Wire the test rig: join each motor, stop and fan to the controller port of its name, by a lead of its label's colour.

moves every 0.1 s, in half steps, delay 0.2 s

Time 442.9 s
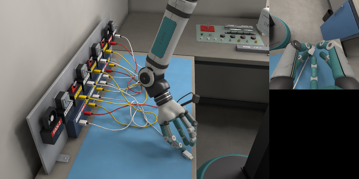C536 R544659395546568443413523456033t500475647i524492647m515520647r485520646l477493647e557523438

R502518504
R502516504t500503500i497501500m498498500r502498500l503501500
R500510504500500502500t500505500i495502500m497496500r503497500l501500500
R500508504t500505500i495502500m497496500r502497501
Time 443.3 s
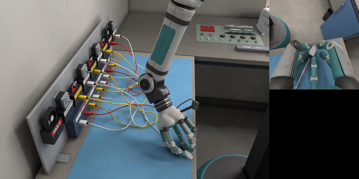C536 R544664394546568443413523457033t500475647i524492647m514520647r486520646l477492647e556528437

Rt500505500i494502500m497496500r501497501
R502506504t500505500i494502500m497496500r501496501
R502506504t500505500i494502500m497496500r501496501
R502506504t500505499i494502499m497495499r501495500
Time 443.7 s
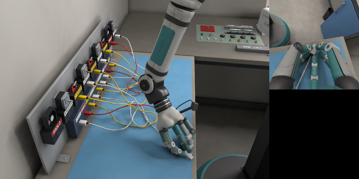C536 R543665394545568443412522457022t500482647i518494647m511516647r490516646l482490646e555529438

R502506504t500505500i494502499m497495500r501495500
R500506504t500505500i494502500m497496500r501495500l493503502
R499506506t500505500i495502500m497496500r500497500
R499508506t500506499i493502500m496495499r498500499
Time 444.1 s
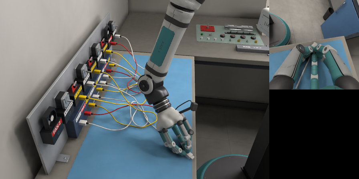C536 R543666395546568443413523457010t500487647i512496647m508511647r493511647l486490644e555530438

Rt500507499i492502501m495494500r498500500
R500506504t500502499m495493501
R500502502t500509495i486504492m494490493r505492496l501506499
R500496502t500510494i485505492m493489491r506492496l503506499
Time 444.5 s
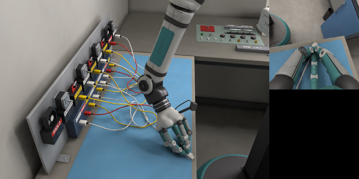C536 R543666395546568443413523457007t500489649i510497651m506510649r493510646l486491644e555531438

R502486502t500510495
R502474502
R504464502t500508496r505496497
R504464502t500503499i494500498m497493500r501501501l497500503
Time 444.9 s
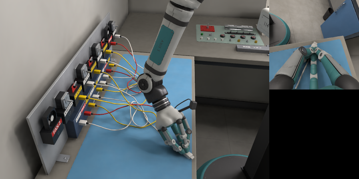C536 R542664395546568443413522457003t500491647i508499650m505510649r494506645l487495644e555529438

R502472502t500506499i492501497m496491499r503499502l499501503
R500480502t500505499i495500498m497492499r503498502l500501502
Rr505496502l504502500
Rl505502500
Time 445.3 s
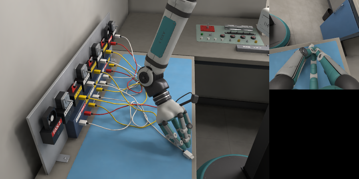C536 R542658395545568443412522457003t500491649i509499651m505510652r494506647l485495647e557523439

Rl506502500
Rl507503499
Rl508504499
Rm495492496r503498498l510504500
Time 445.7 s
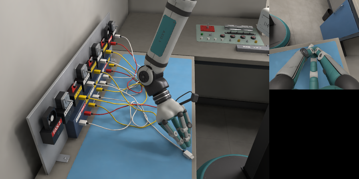C536 R542657395546568443413522457002t500491649i509499651m506511652r495505650l487495649e557522439

Rt500507496i490502495m493488494r505494496l510504496
Ri490502496l508504494
hold
Ri490503495l508504493
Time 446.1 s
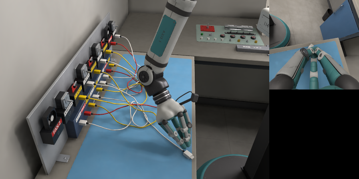C536 R542657395546568443413522457002t500492649i509499651m506510652r496504650l488495651e557522439

Rm493488494r505494496l508504494
hold
Rt500505496i492503496m493488494r504494496
Rt500498498i499500499m498494497r500500499l502502497
R504498504500498500500t500487499i514496500m505504497r492510499l493499498
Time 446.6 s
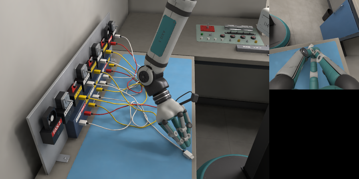C536 R542657395546568443413522457001t500492648i508500651m505511652r495504650l487495649e557522439

Rt500482499i518495497m510511497r489516497l488497498
R504496504500498500500i518496496m508509495r489515498
R506496505502496502500i512496497r493510499
R505496507t500498500i505497499l497499500
